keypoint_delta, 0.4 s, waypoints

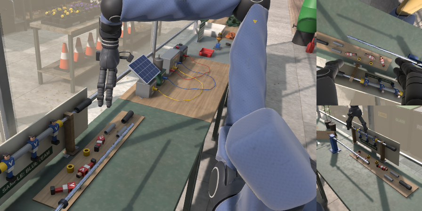R -139 518 1025, 0 100 0, -5 0 -100, 143, tips 0 -84 177, 15 82 179, -15 82 179. Base. Camera 1739, 5 48 88, 100 -10 0

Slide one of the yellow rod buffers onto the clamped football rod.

R496527513485502467501497523t500512499i500482499m500482499 B500500500
